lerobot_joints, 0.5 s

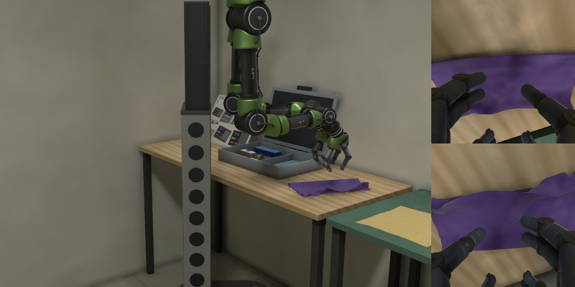R joints -26 -4 99 -6 -55 -162, 465 -31 107, -2 9 -100, -98 -20 0, 42, tips 0 -30 145, 12 29 147, -12 29 146. L joints -25 -9 104 -16 -57 -147, 445 67 107, 1 -8 -100, 100 3 0, 42, tips 0 31 145, 12 -29 147, -12 -29 147. Torso joints 774. Base. Camera -64 -2204 712, 1 97 -23, 100 -1 0
{"right_j1.pos": -26.0, "right_j2.pos": -4.2, "right_j3.pos": 98.8, "right_j4.pos": -6.5, "right_j5.pos": -54.7, "right_j6.pos": -161.5, "right_grip.pos": 34, "right_thumb_x.pos": 0.0, "right_thumb_y.pos": -30.2, "right_thumb_z.pos": 145.4, "right_index_x.pos": 11.5, "right_index_y.pos": 29.1, "right_index_z.pos": 146.6, "right_middle_x.pos": -11.5, "right_middle_y.pos": 29.3, "right_middle_z.pos": 146.3, "left_j1.pos": -25.2, "left_j2.pos": -9.1, "left_j3.pos": 103.6, "left_j4.pos": -16.3, "left_j5.pos": -57.1, "left_j6.pos": -147.0, "left_grip.pos": 34, "left_thumb_x.pos": 0.0, "left_thumb_y.pos": 30.6, "left_thumb_z.pos": 145.5, "left_index_x.pos": 11.5, "left_index_y.pos": -29.0, "left_index_z.pos": 146.6, "left_middle_x.pos": -11.5, "left_middle_y.pos": -28.9, "left_middle_z.pos": 146.6, "t1.pos": 774.4, "forward.pos": 0.0, "left.pos": 0.0, "turn_left.pos": 0.0}

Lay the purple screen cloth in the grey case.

{"right_j1.pos": -25.6, "right_j2.pos": -2.6, "right_j3.pos": 83.6, "right_j4.pos": -6.5, "right_j5.pos": -40.7, "right_j6.pos": -160.4, "right_grip.pos": 34, "right_thumb_x.pos": 0.0, "right_thumb_y.pos": -30.1, "right_thumb_z.pos": 145.5, "right_index_x.pos": 11.5, "right_index_y.pos": 30.1, "right_index_z.pos": 146.4, "right_middle_x.pos": -11.5, "right_middle_y.pos": 29.3, "right_middle_z.pos": 146.3, "left_j1.pos": -25.9, "left_j2.pos": -6.9, "left_j3.pos": 87.9, "left_j4.pos": -19.7, "left_j5.pos": -44.5, "left_j6.pos": -140.3, "left_grip.pos": 34, "left_thumb_x.pos": 0.0, "left_thumb_y.pos": 31.4, "left_thumb_z.pos": 145.5, "left_index_x.pos": 11.5, "left_index_y.pos": -29.5, "left_index_z.pos": 146.9, "left_middle_x.pos": -11.5, "left_middle_y.pos": -29.5, "left_middle_z.pos": 146.7, "t1.pos": 774.4, "forward.pos": 0.0, "left.pos": 0.0, "turn_left.pos": 0.0}
